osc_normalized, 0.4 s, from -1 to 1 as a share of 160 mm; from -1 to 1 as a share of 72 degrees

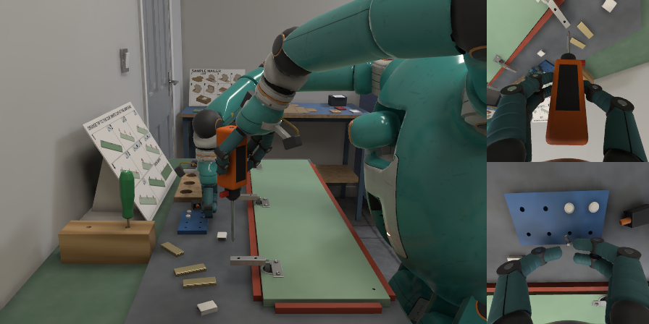R 506 -133 38, 0 0 -100, 3 -100 0, 14, tips 0 -17 129, 12 15 131, -12 15 130. L 444 142 251, 40 -36 -84, 67 74 0, 35, tips 0 26 145, 12 -26 146, -12 -26 146. Base. Camera 441 863 461, -2 -96 -27, -100 2 1

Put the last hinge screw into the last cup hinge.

[0.002, -0.002, -0.049, 0.000, 0.000, -0.004, 0.77, 0.000, 0.000, 0.000, 0.000, 0.000, 0.000, 0.000, 0.000, 0.000, 0.000, 0.000, 0.000, 0.000, 0.000, 0.000, 0.68, 0.000, 0.000, 0.000, 0.000, 0.000, 0.000, 0.000, 0.000, 0.000, 0.000, 0.000, 0.000]
